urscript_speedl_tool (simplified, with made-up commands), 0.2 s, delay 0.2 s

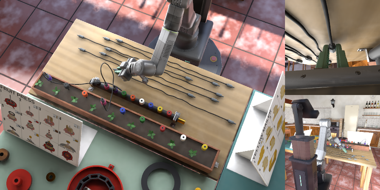R -173 1498 751, -62 72 31, -46 -1 -89, 14. Base. Camera 1519, -3 92 38, 100 3 0

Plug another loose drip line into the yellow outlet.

speedl(in_tool([-0.118, 0.017, -0.159, 0.02, 0.41, 0.58]), a=5)
rq_move(254)
set_base([0.000, 0.000, 0.00])
